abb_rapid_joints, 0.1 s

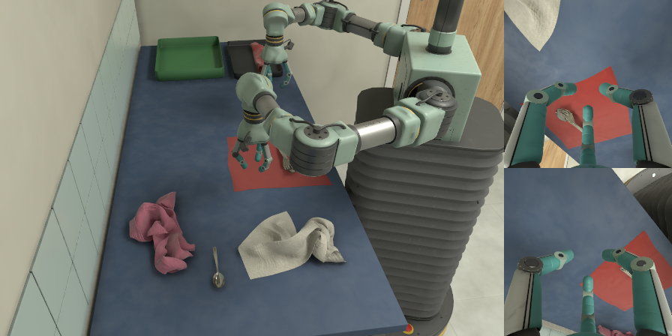R joints 93 36 -80 97 -131 126 77, 514 -185 149, 0 0 -100, -50 87 0, 50, tips 0 -33 147, 29 16 146, -28 16 146. L joints 94 47 -90 104 -123 113 45, 489 244 108, 0 -1 -100, 91 41 -1, 40, tips 0 28 146, 24 -14 146, -24 -14 147. Torso joints 338. Base. Camera 275 1252 874, 17 -78 -61, -98 -22 0
T_ROB_R: MoveAbsJ [93.0,36.4,-80.5,97.1,-130.7,125.6,77.1], vmax, fine, tool0;
T_ROB_R: g_MoveTo 50.0;
T_ROB_R: Set_thumb [0.0,-33.4,146.5];
T_ROB_R: Set_index [28.5,16.3,146.5];
T_ROB_R: Set_middle [-28.4,16.3,146.2];
T_ROB_L: MoveAbsJ [94.2,47.1,-89.6,104.4,-123.1,112.7,44.9], vmax, fine, tool0;
T_ROB_L: g_MoveTo 39.9;
T_ROB_L: Set_thumb [0.0,28.2,146.5];
T_ROB_L: Set_index [24.2,-14.1,146.2];
T_ROB_L: Set_middle [-24.0,-13.8,147.0];
Set_torso [338.2];
Set_base [0.0,0.0,0.0];

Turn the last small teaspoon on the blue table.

T_ROB_R: g_MoveTo 49.8;
T_ROB_R: Set_thumb [0.0,-33.8,146.6];
T_ROB_R: Set_index [28.6,16.3,146.9];
T_ROB_R: Set_middle [-28.6,16.7,146.3];
T_ROB_L: MoveAbsJ [96.6,50.8,-92.0,97.9,-122.6,112.6,33.9], vmax, fine, tool0;
T_ROB_L: g_MoveTo 40.0;
T_ROB_L: Set_thumb [0.0,28.0,146.4];
T_ROB_L: Set_index [24.4,-14.1,146.1];
T_ROB_L: Set_middle [-23.9,-13.6,147.0];
Set_base [0.0,-0.2,0.0];
